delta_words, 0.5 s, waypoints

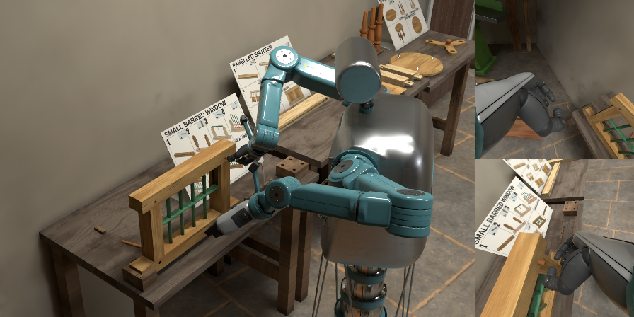R -15 1112 1799, -78 60 19, 55 50 67, 9, tips 17 30 106, 18 64 107, 7 43 74. L -43 975 1292, -33 63 70, 73 -30 62, 9, tips 18 -30 106, 18 -64 108, 6 -44 74. Base. Camera 1387, 0 52 85, 100 0 0

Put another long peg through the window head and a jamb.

R left 22 away 19 tipaway 4 cw 5 tipleft 5t500500500i500500500m500500500 L right 0 close 1t500500500i500500500m500500500 B500500500
